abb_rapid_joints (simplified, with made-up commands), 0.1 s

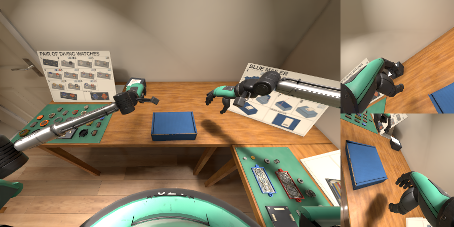R joints 88 73 -98 116 77 -41 4, 466 -214 1060, 9 -2 -100, 75 66 5, 60, tips 15 10 124, 21 84 125, 4 85 125, -13 85 122, -27 87 110. L joints 47 49 -64 115 3 -65 72, 548 146 1049, 44 1 -90, -90 -1 -44, 26, tips 15 -26 124, 24 -67 125, 6 -67 125, -10 -40 66, -22 -39 59. Torso joints 392. Base. Head 0 48. Camera 85 0 1448, 66 0 -75, 0 -100 0
T_ROB_R: MoveAbsJ [87.9,73.2,-98.2,116.1,77.4,-40.6,4.5], v10, fine, tool0;
T_ROB_R: g_MoveTo 59.9;
T_ROB_R: Set_thumb [14.6,9.6,124.1];
T_ROB_R: Set_index [21.3,84.3,125.3];
T_ROB_R: Set_middle [3.6,84.7,125.4];
T_ROB_R: Set_ring [-12.8,85.2,121.8];
T_ROB_R: Set_little [-27.3,87.0,109.5];
T_ROB_L: MoveAbsJ [46.7,49.0,-64.2,114.7,2.7,-64.7,72.4], v10, fine, tool0;
T_ROB_L: g_MoveTo 25.7;
T_ROB_L: Set_thumb [15.0,-26.4,124.3];
T_ROB_L: Set_index [23.7,-67.3,125.0];
T_ROB_L: Set_middle [6.2,-66.8,125.2];
T_ROB_L: Set_ring [-10.3,-39.9,66.3];
T_ROB_L: Set_little [-21.6,-39.1,59.3];
Set_torso [392.0];
Set_base [0.0,0.0,0.0];
Set_head [0.1,48.0];

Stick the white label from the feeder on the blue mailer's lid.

T_ROB_R: MoveAbsJ [88.0,64.5,-96.4,106.9,92.6,-51.2,-18.6], v400, fine, tool0;
T_ROB_R: g_MoveTo 59.7;
T_ROB_R: Set_thumb [14.6,9.4,124.1];
T_ROB_R: Set_index [21.3,84.5,125.3];
T_ROB_R: Set_middle [3.6,84.8,125.4];
T_ROB_R: Set_ring [-12.8,85.4,121.8];
T_ROB_R: Set_little [-27.4,87.0,109.6];
T_ROB_L: MoveAbsJ [46.6,48.9,-64.3,114.6,2.6,-64.5,72.5], v20, fine, tool0;
T_ROB_L: g_MoveTo 26.3;
T_ROB_L: Set_thumb [14.9,-27.0,124.0];
T_ROB_L: Set_index [23.7,-67.4,124.9];
T_ROB_L: Set_middle [6.1,-67.6,125.8];
T_ROB_L: Set_ring [-10.3,-40.0,66.3];
T_ROB_L: Set_little [-21.3,-39.1,59.1];
Set_torso [393.4];
